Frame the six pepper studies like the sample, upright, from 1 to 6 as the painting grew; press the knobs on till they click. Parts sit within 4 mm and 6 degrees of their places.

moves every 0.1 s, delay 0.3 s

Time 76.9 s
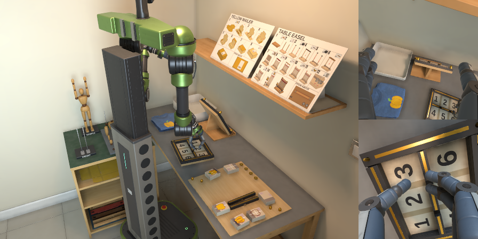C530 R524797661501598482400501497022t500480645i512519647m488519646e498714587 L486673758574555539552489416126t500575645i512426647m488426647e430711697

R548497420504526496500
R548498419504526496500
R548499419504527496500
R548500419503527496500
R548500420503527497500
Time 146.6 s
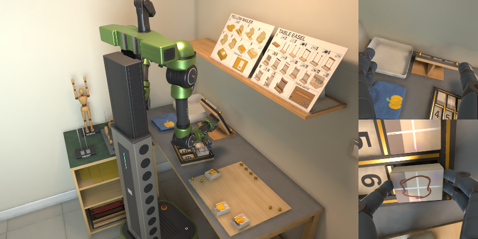C530 R528801665501599512596496528076t500452645i512546646m488546647e499730591 L486689758574555539553489416126t500575645i512426647m488426647e430727697

R501508502
R501508501
R500506500
hold
hold
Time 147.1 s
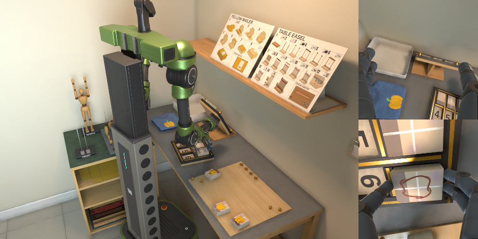C530 R529804666499600504596500528076t500452645i512546646m488546647e503730596 L486689758574555539553489416126t500575645i512426647m488426647e430727697

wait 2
R500500499t500501500
Rt500499500m500500501
Rt500498500i500502500m500502500
Rt500497500i500503500m500503500
Rt500496500i500504500m500504500
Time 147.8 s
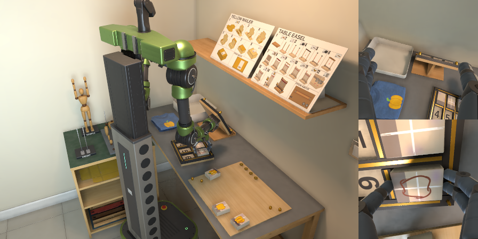C530 R529805666499600504596500528077t500452645i512546646m488546647e503730597 L486689758574555539553489416126t500575645i512426647m488426647e430727697

Rt500497500
Ri500502500m500503500
hold
R500497499i500501500
R500493499
R500486499i500501500
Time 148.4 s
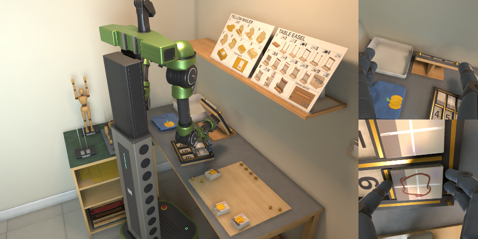C530 R529805666499600505596500528085t500448645i512550646m488550647e503730597 L486689758574555539553489416126t500575645i512426647m488426647e430727697

R500480499
R506478494503497497500
R516481485508492492500t500501500
R531486471511488486500t500499500i500501500
R545491457511485483500
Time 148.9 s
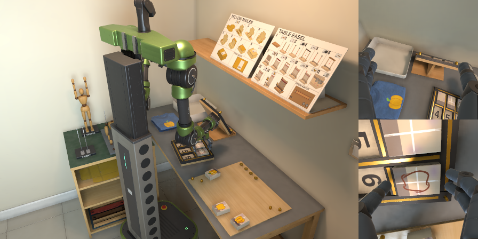C530 R529800666499600505596499528086t500448645i512550646m488550647e502730596 L486689758574555539553489416126t500575645i512426647m488426647e430727697

R554494445508486483500t500499500
R556496437505489484500
R553497430501493487500
R547498425499498489500
R541499422497502492500
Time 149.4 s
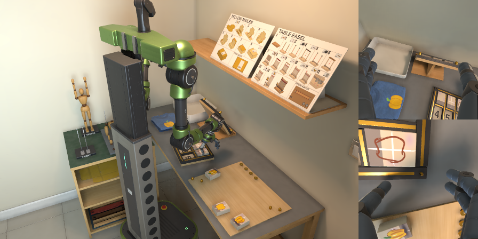C530 R546796652516597520588477542087t500447645i512551646m488550647e494730585 L486689757574555539553489416126t500575645i512426647m488426647e430727697

R535499419496505494500
R529500416495507496500
R522500414494509497500
R515500412494510498500
R508500411493511499500
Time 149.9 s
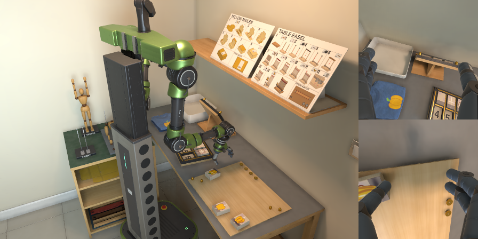C530 R563795622526595518585469542087t500447645i512551646m488550647e486729584 L486689758574555539553489416126t500575645i512426647m488426647e430727697

R501500411493511501500
R493500411493511503500
R486501412494510504500
R478501413494509506500
R471502416494506508500
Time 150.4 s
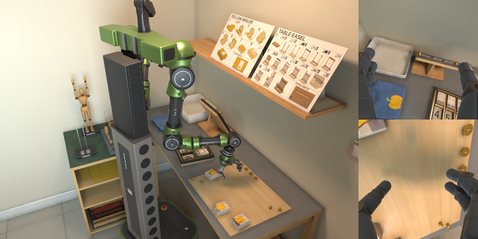C530 R568795588528596507590471533087t500447645i512551646m488550647e482728590 L486689758574555539553489416126t500575645i512426647m488426647e430727697

R465502420494502511500
R462503427496498513500
R462504437498494515500
R466505450499492515500
R473507463500491514500
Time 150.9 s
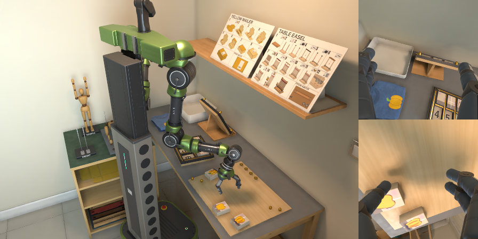C530 R558796556518598500594483528087t500447645i512551646m488550647e486729596 L486689758574555539553489416126t500575645i512426647m488426647e430727697

R481507475500493511500
R489505485
R495503493
hold
hold
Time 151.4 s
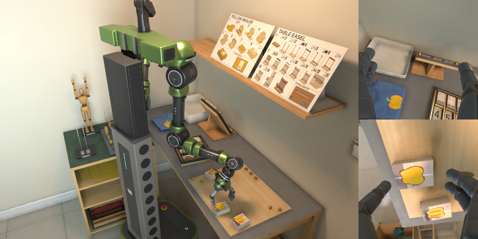C530 R548798542501600500593499538087t500447645i512551646m488550647e492729595 L486689757574555539553489416126t500575645i512426647m488426647e430727697

hold
R499507500t500501500
R498514500
R498520500500499500500
R499521499
R499519499
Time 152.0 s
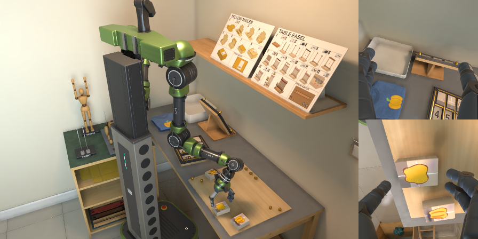C530 R547799541500600500592500538086t500447645i512551646m488550647e492730594 L486689758574555539553489416126t500575645i512426647m488426647e430727697

R500515499500500500500
R500510499
hold
hold
Rt500505500i500495500m500497499
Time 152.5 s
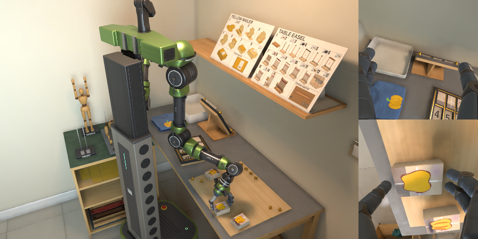C530 R547807541500600500592500539086t500448645i512551646m488550647e493730594 L486689758574555539553489416126t500575645i512426647m488426647e430727697

Rm500496499
hold
Rt500504500i500497500m500498500
Rt500507500i500494500m500495500
Rt500509500i500493500m500494500
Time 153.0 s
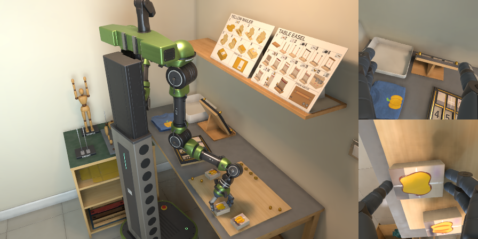C530 R547808541500600500592500539079t500452645i512547646m488547646e494730593 L486689758574555539553489416126t500575645i512426647m488426647e430727697

Rt500507500i500494500
Rt500506500
Rt500504500i500496500m500497500
Rt500502500i500497500
Rm500498500
Rt500501500i500498500m500499500
hold
R499499500t500501500
R499494500i500499500
R499489500t500501500
R502480502499502497500
R507473507498504494500
R518469519497508487500
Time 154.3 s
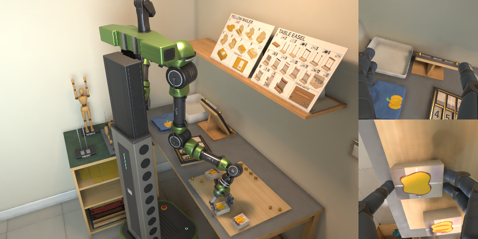C530 R547806542500600500592500539075t500454645i512546646m488546646e493730594 L486689757574555539553489416126t500575645i512426647m488426647e430727697

R529470534496511482500
R538475551498510479500
R541481564500506480500m500500501
R539487574502499483500
R535491580504494487500m500499500
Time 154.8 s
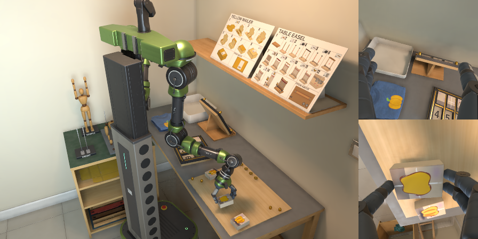C530 R553797548513599496594489531075t500453645i512546646m488546646e488729596 L486689757574555539553489416126t500575645i512426647m488426647e430727697

R528494585505489490500m500499500
R521495587506486492500
R513496589506483494500
R506497590506482495500
R498498591506481496500
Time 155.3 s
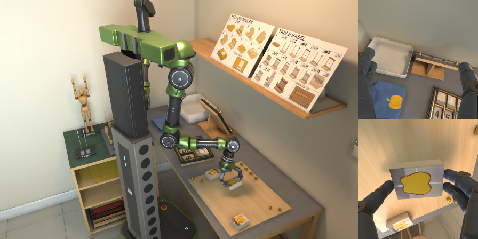C530 R567792578532595499589470533076t500453645i512546646m488546647e480728593 L486689758574555539553489416126t500575645i512426647m488426647e430727697

R491498590507480497500
R483498589507480498500
R477499588507481499500
R471499586506482500500
R465499584506483501500
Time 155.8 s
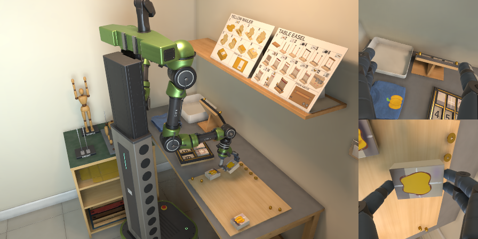C530 R567791616536592515576461553076t500453645i512546646m488546647e482728583 L486689758574555539553489416126t500575645i512426647m488426647e430727697

R459499581506484502500
R454499579506485503500
R450499576506487503500
R445499574505490504500
R441500570505493506500
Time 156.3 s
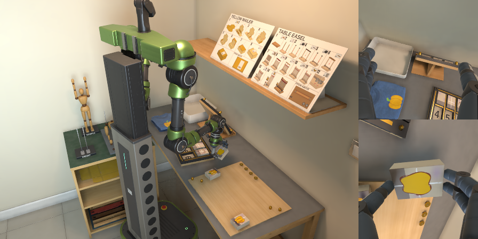C530 R555791646532591528564458564076t500453645i512546646m488546647e488729580 L486689758574555539553489416126t500575645i512426647m488426647e430727697

R437500567504496508500
R433500563502501510500
R430501560500506511500
R427502555496514514500
R427504549493521517500
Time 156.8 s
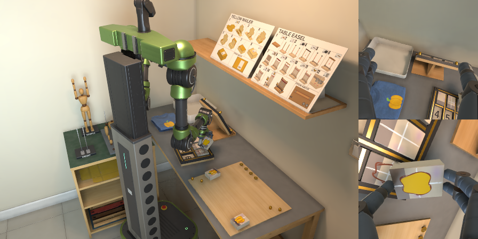C530 R531791676522591535561459568076t500453645i512546646m488546647e498730587 L486689758574555539553489416126t500575645i512426647m488426647e430727697

R433506538488527518500
R442509527484530518500
R455511516483529516500
R467513509483526514500
R479515505486520511500
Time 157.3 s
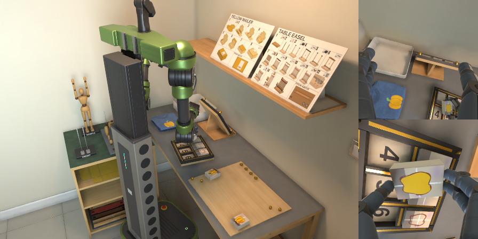C530 R504793693511597521583479552076t500453645i512546646m488546647e501729605 L486689758574555539553489416126t500575645i512426647m488426647e430727697

R487515502490514508500
R493512501494508505500
hold
hold
hold
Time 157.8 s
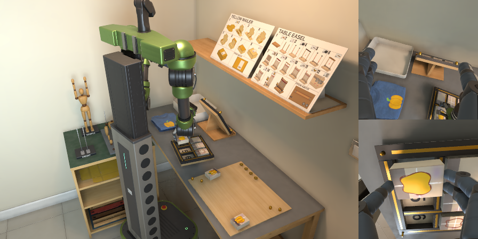C530 R494798695501600501595499530076t500453645i512546646m488546647e502726615 L486689758574555539553489416126t500575645i512426647m488426647e430727697

hold
R498499500496501495500
R497499500492501491500
R497501500492500491500
R498504500495500494500
R498504500
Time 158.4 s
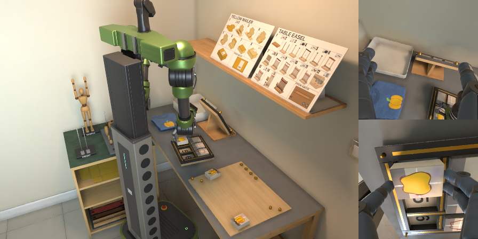C530 R494799695502600498596499528076t500453645i512546646m488546647e501726618 L486689758574555539553489416126t500575645i512426647m488426647e430727697

R497503500
R497501500
hold
R499501499502500502500
R501502498504500505500
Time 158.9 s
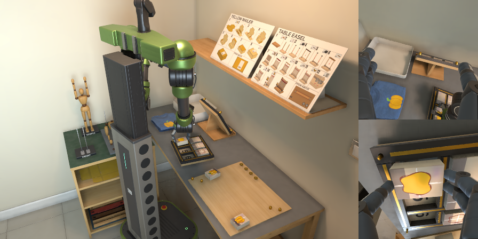C530 R493800696509599492596494528076t500453645i512546646m488546647e500725621 L486689758574555539553489416126t500575645i512426647m488426647e430727697

R502503497506500507500
R503504497506500507500
R503506497
R503508497
R502508497
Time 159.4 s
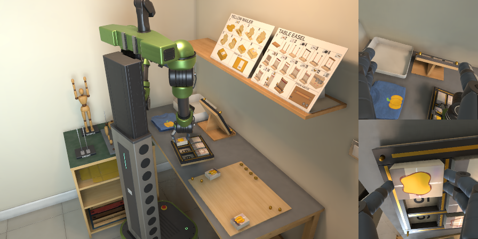C530 R493801696504600496596498528076t500453645i512546646m488546647e501725618 L486689758574555539553489416126t500575645i512426647m488426647e430727697

R501507498
hold
hold
hold
hold
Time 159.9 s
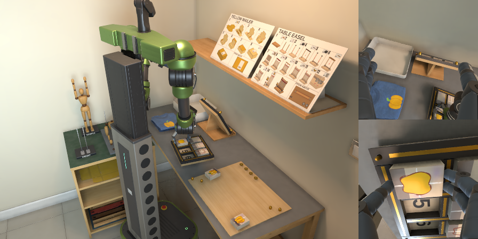C530 R494804695501600498596500528076t500453645i512546646m488546647e502726618 L486689758574555539553489416126t500575645i512426647m488426647e430727697

R500500499t500501500
Ri500499500
Rt500499500i500501500m500501500
Rt500498500i500503500m500503500
Rt500496500i500504500m500504500
hold
Rt500497500
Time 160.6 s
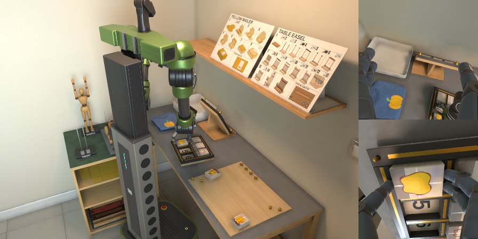C530 R494805695501600498596500528078t500452645i512547646m488547647e502726618 L486689758574555539553489416126t500575645i512426647m488426647e430727697

hold
R500499499
R500495499
R500490498
R500483498
R501478496500502500500
R509479488500510500500
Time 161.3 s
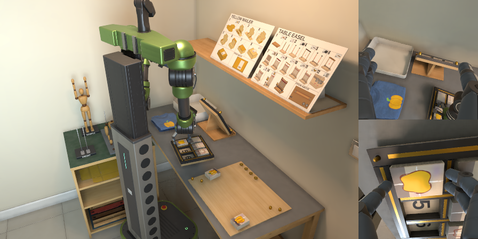C530 R494805695501600498596500528084t500449645i512550646m488550647e502726618 L486689758574555539553489416126t500575645i512426647m488426647e430727697

R519484477500521500500t500499500i500502500m500501500
R530490466500531500500
R538493457501538500500i500501500
R545495452501542499500
R550496447501543499500
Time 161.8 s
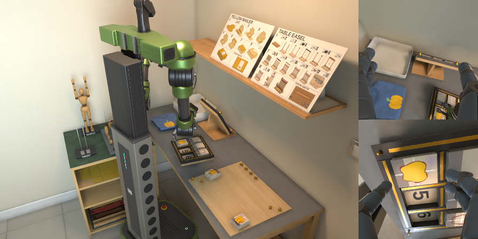C530 R497797692501600498599500516085t500448645i512551646m488550647e502728609 L486689758574555539553489416126t500575645i512426647m488426647e430727697

R555497443500543499500
R559498439500541499500
R561498436500539499500
R561499434500536499500
R559499432500532499500
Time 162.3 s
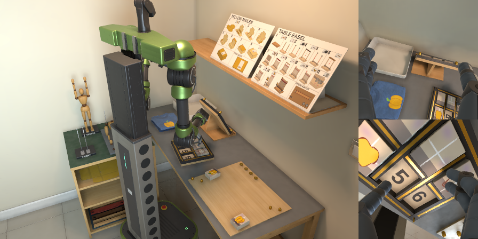C530 R514796675500600499594500467086t500448645i512551646m488551647e499730590 L486689758574555539552489416126t500575645i512426647m488426647e430727697

R557499430500530499500
R555499428500527499500
R551500425499525499500
R548500423499524498500
R543500420499523499500
